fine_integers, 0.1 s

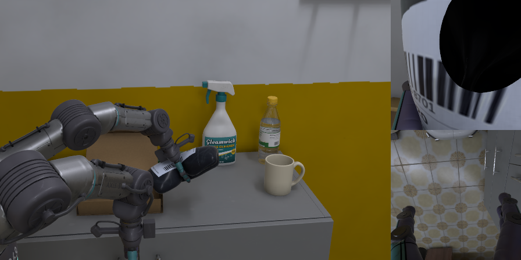R 326 4 110, 0 0 -100, 0 100 0, 83, tips 0 -50 96, 8 49 97, -8 49 97. L 481 399 98, 49 3 -87, -1 -100 -4, 26, tips 0 20 96, 8 -16 99, -8 -19 98. Camera 306 -779 685, 15 92 -36, 99 -16 2
32599,377,11009,-1,31407,-1,8320,0,-4983,9610,760,4899,9687,-760,4899,9687,48094,39877,9765,-30077,231,-7859,2636,0,2007,9633,760,-1626,9910,-760,-1892,9753

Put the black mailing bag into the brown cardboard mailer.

32573,391,11016,-9,31402,-11,8320,0,-4982,9610,760,4898,9687,-760,4898,9687,43909,41505,9979,-30461,489,-6855,1111,0,1354,9528,760,-560,9607,-760,-1326,9644
